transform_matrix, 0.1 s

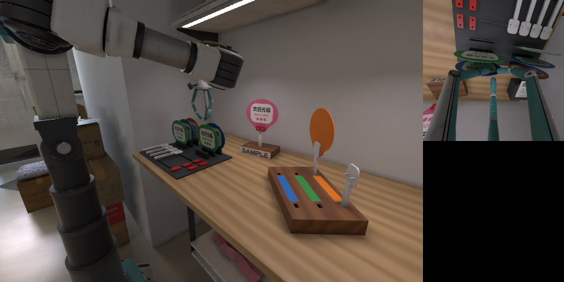R 594 51 1019, 11 14 -98, 38 91 17, 20, tips 0 -16 200, 14 8 199, -14 8 200. Base. Camera -16 -716 1209, 61 73 -31, 75 -66 -4
matrix: -0.918 0.382 0.109 0.594 0.394 0.909 0.139 0.051 -0.046 0.170 -0.984 1.019; gripper: 0.020; thumb: 0.000 -0.016 0.200; index: 0.014 0.008 0.199; middle: -0.014 0.008 0.200
base: 0.000 0.000 0.000

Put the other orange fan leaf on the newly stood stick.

matrix: -0.890 0.452 0.055 0.610 0.445 0.838 0.317 0.136 0.097 0.306 -0.947 1.027; middle: -0.015 0.008 0.199
